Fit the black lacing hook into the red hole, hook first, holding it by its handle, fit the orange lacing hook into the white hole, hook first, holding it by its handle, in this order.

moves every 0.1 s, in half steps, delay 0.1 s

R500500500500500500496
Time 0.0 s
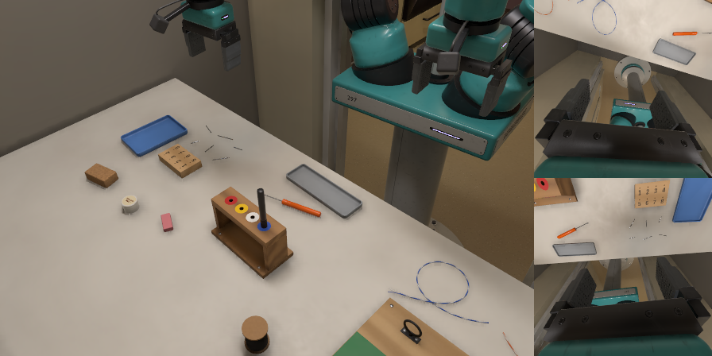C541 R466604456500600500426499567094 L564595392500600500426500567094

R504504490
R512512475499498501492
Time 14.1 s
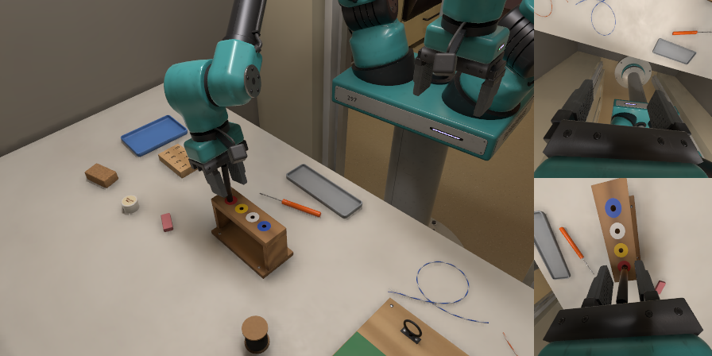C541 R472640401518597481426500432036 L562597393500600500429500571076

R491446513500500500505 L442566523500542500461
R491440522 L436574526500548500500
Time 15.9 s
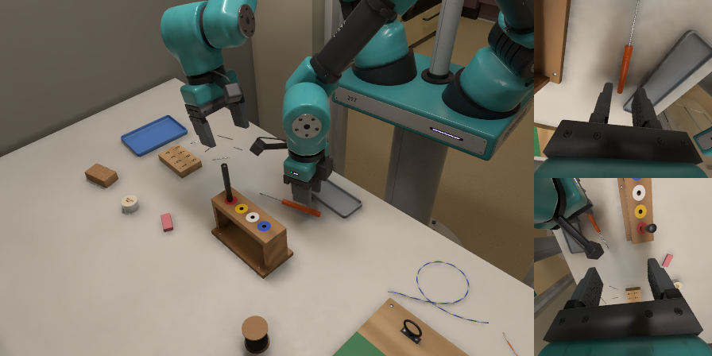C541 R471625420518597481426500432070 L510663413500600501551499586032

hold
L500502500
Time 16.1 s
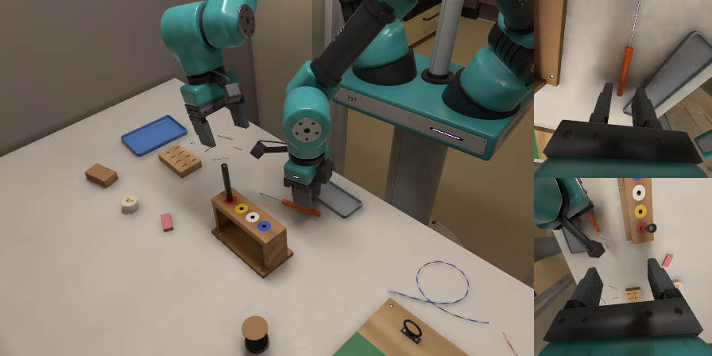C541 R471625420518597481426500432070 L510664413500600501551500586032

hold
hold
L500500500500500500493
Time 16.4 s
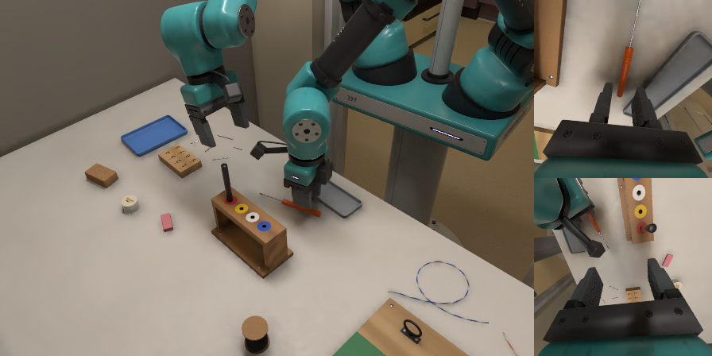C541 R471625420518597481426500432070 L510664413500600501551500586032

L500502500
L500506500
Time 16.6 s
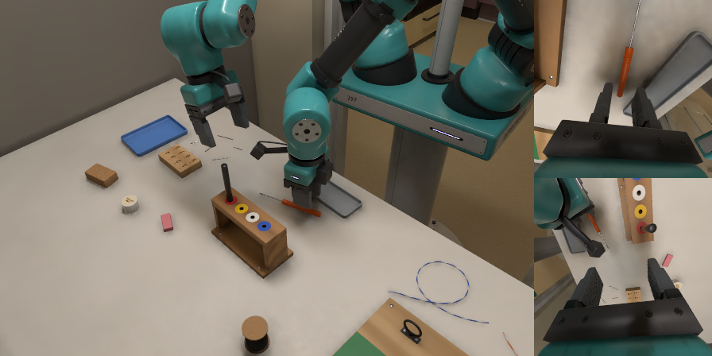C541 R471625420518597481426500432070 L510664413500600501551500586025

L500510500
L500512500
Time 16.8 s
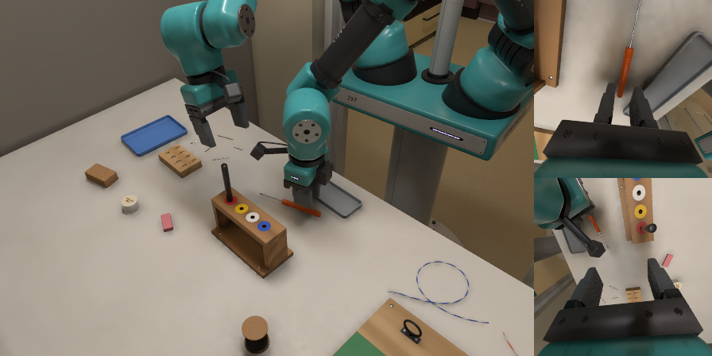C541 R471625420518597481426500432070 L510665413500600501551500586025

L499512499497500500500
L499510499
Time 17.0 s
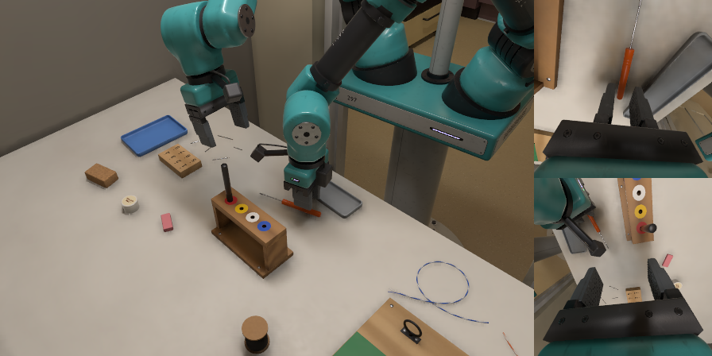C541 R471625420518597481426500432070 L510666413500600500551500586025

L500510500500500500500
L500512500
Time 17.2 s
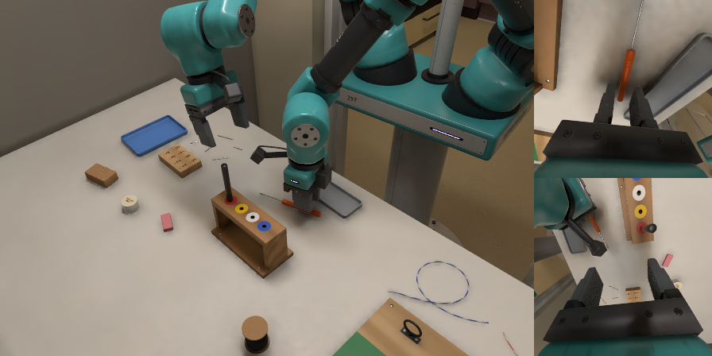C541 R471625420518597481426500432070 L510667413500600499551501586025

L500512500
L500510500
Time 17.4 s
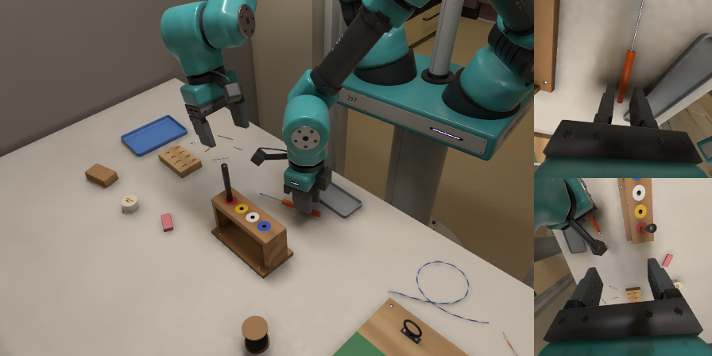C541 R471625420518597481426500432070 L509669413500600500551500586025

L500510500
L500512500
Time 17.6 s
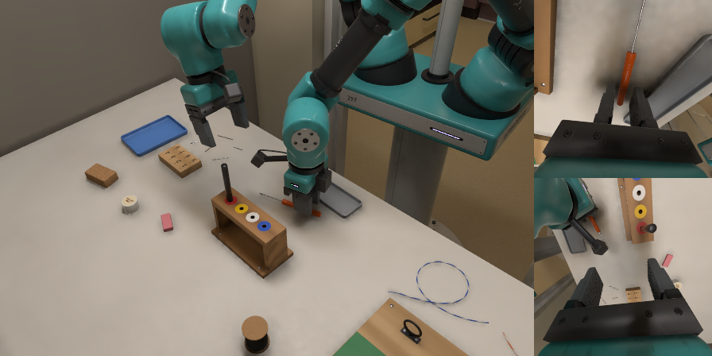C541 R471625420518597481426500432070 L509670413500600500551500586025

L500512500
L500512500
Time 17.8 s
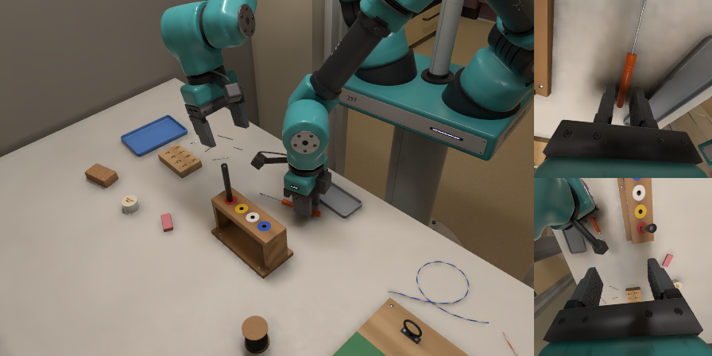C541 R471625420518597481426500432070 L510671413500600500551500586025

L500510500
L500510500
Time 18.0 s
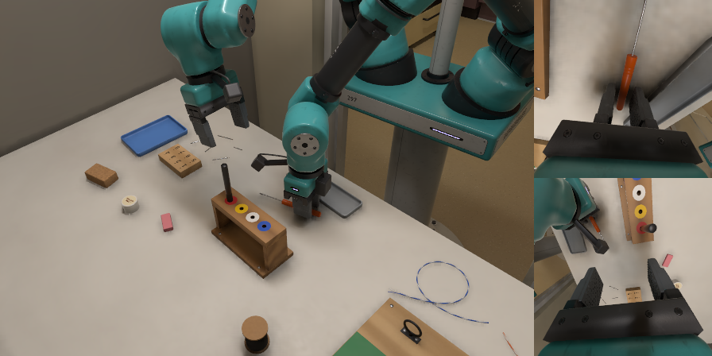C541 R471625420518597481426500432070 L509672413500600500551500586025

L500510500
L500512500
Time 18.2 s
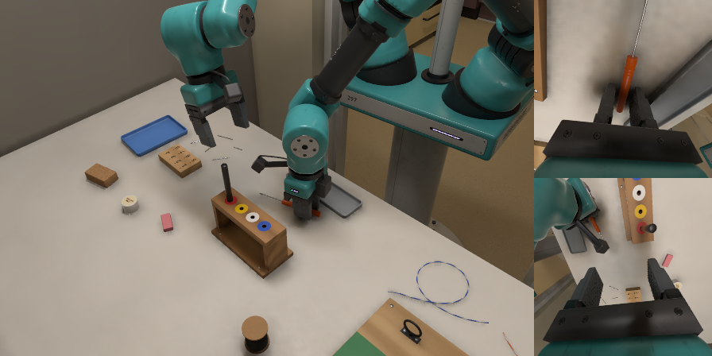C541 R471625420518597481426500432070 L509673413500600500551500586025

L500500500
hold
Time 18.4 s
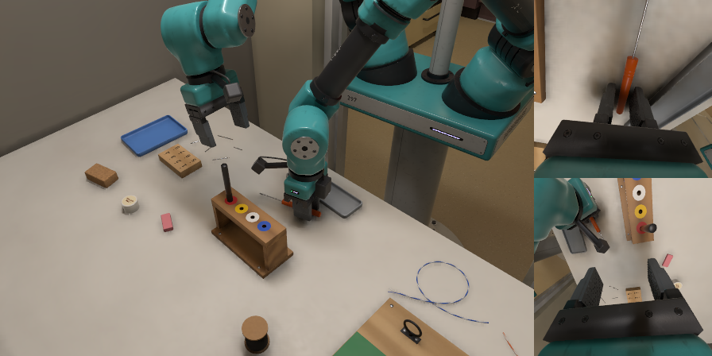C541 R471625420518597481426500432070 L509673413500600500551500586025

hold
hold
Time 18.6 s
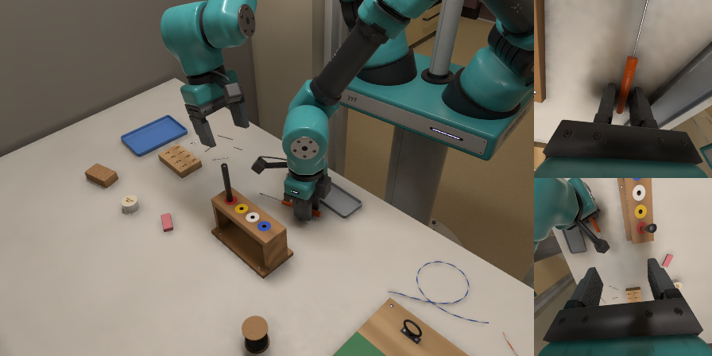C541 R471625420518597481426500432070 L509673413500600500551500586025

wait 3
L500500500500500500493
hold
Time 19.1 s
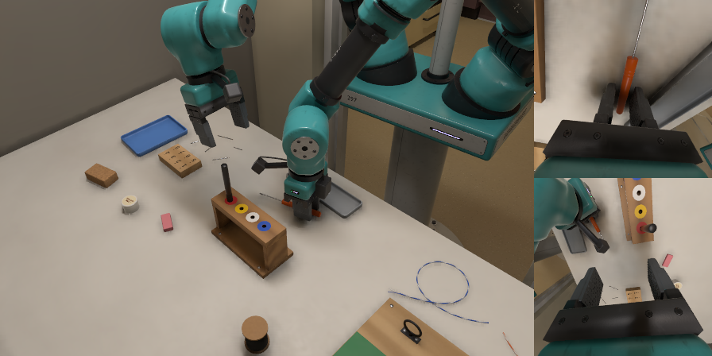C541 R471625420518597481426500432070 L509673413500600500551500586024

hold
L500500500500500500493
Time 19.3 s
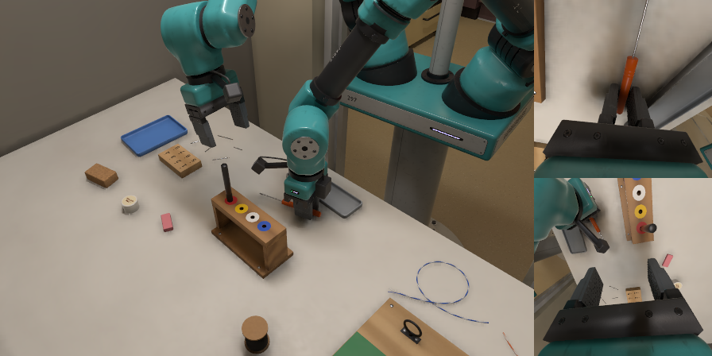C541 R471625420518597481426500432070 L509673413500600500551500586018

hold
L500500500500500500496
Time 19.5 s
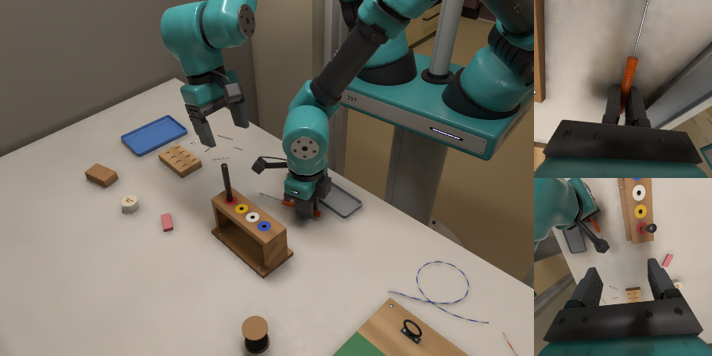C541 R471625420518597481426500432070 L509673413500600500551500586012

hold
L500500500500500500496
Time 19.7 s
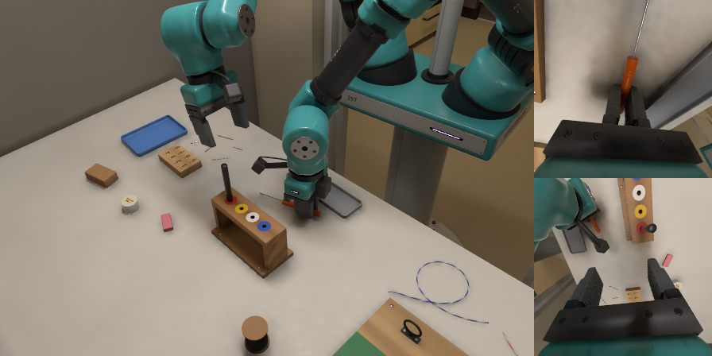C541 R471625420518597481426500432070 L509673413500600500551500586011

L500498500
L500494500
L500486500
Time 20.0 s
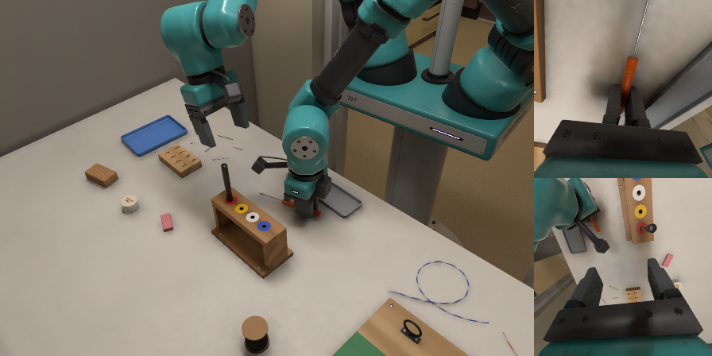C541 R471625420518597481426500432070 L510673413500600500551500586011

L500474500
L500464500
